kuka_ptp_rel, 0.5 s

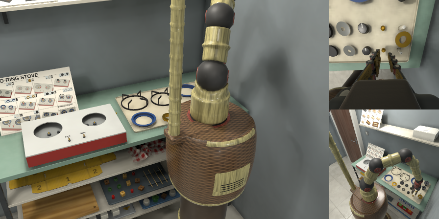R joints 37 29 40 88 1 23 -38, 460 -317 84, 0 1 -100, 1 -100 -1, 25. Torso joints 408. Base. Camera -943 639 1079, 76 -34 -55, -40 -92 1

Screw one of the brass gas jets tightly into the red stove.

PTP_REL {A1 -0.25, A2 4.97, A3 1.34, A4 -3.03, A5 0.13, A6 -3.33, A7 0.10}
